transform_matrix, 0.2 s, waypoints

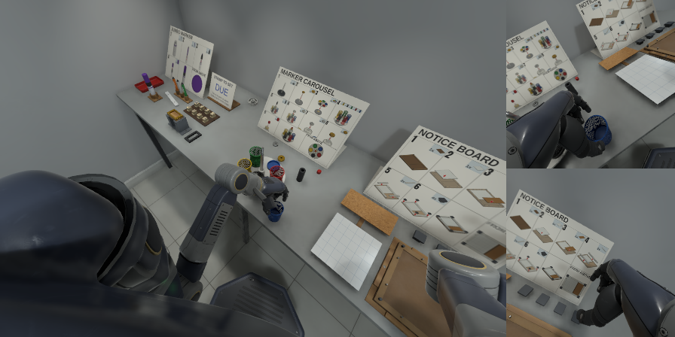R 418 -580 223, 23 14 -96, 93 -33 17, 41, tips 15 8 124, 15 85 125, 6 44 74, -10 40 66, -21 39 60. L 388 62 93, -12 -23 -97, -89 46 0, 41, tips 15 -8 124, 15 -85 126, 7 -44 74, -10 -40 66, -21 -39 59. Base. Camera 101 27 681, 55 23 -81, 39 -92 0
right matrix: 0.292 0.929 0.227 0.418 0.934 -0.328 0.144 -0.580 0.208 0.170 -0.963 0.223; gripper: 0.041; thumb: 0.015 0.008 0.124; index: 0.015 0.085 0.125; middle: 0.006 0.044 0.074; ring: -0.010 0.040 0.066; little: -0.021 0.039 0.060
left matrix: -0.447 -0.886 -0.122 0.388 -0.856 0.463 -0.230 0.062 0.260 0.001 -0.966 0.093; gripper: 0.041; thumb: 0.015 -0.008 0.124; index: 0.015 -0.085 0.126; middle: 0.007 -0.044 0.074; ring: -0.010 -0.040 0.066; little: -0.021 -0.039 0.059
base: 0.000 0.000 0.000

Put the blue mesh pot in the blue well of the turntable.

left matrix: -0.447 -0.887 -0.120 0.387 -0.857 0.462 -0.229 0.063 0.258 0.000 -0.966 0.074; middle: 0.007 -0.043 0.073; ring: -0.010 -0.041 0.065
